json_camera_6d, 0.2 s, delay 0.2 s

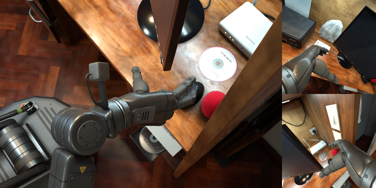R 46 -34 635, 22 -53 82, 97 23 -10, 96, tips 15 -12 123, 24 105 124, 6 106 125, -10 40 66, -22 39 60. L -248 -412 808, 71 64 31, -43 73 -52, 96, tips 15 12 123, 21 -106 124, 4 -106 125, -13 -107 122, -28 -104 102. Camera 1658, -4 -33 -94
{"right": {"position": [0.046, -0.034, 0.635], "rotation": [0.136, -0.813, -0.567, 0.967, 0.233, -0.104], "gripper": 0.096, "thumb": [0.015, -0.012, 0.123], "index": [0.024, 0.105, 0.124], "middle": [0.006, 0.106, 0.125], "ring": [-0.010, 0.040, 0.066], "little": [-0.022, 0.039, 0.060]}, "left": {"position": [-0.248, -0.412, 0.808], "rotation": [0.562, -0.235, -0.793, -0.433, 0.734, -0.524], "gripper": 0.096, "thumb": [0.015, 0.012, 0.123], "index": [0.021, -0.106, 0.124], "middle": [0.004, -0.106, 0.125], "ring": [-0.013, -0.107, 0.122], "little": [-0.028, -0.104, 0.102]}}

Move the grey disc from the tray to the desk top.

{"right": {"position": [0.044, 0.015, 0.715], "rotation": [0.123, -0.842, -0.526, 0.978, 0.192, -0.078], "gripper": 0.096, "thumb": [0.015, -0.012, 0.123], "index": [0.024, 0.105, 0.124], "middle": [0.005, 0.106, 0.125], "ring": [-0.010, 0.040, 0.066], "little": [-0.021, 0.039, 0.060]}, "left": {"position": [-0.248, -0.411, 0.809], "rotation": [0.562, -0.235, -0.793, -0.432, 0.734, -0.524], "gripper": 0.096, "thumb": [0.015, 0.012, 0.123], "index": [0.021, -0.106, 0.124], "middle": [0.004, -0.106, 0.125], "ring": [-0.013, -0.107, 0.122], "little": [-0.028, -0.104, 0.102]}}
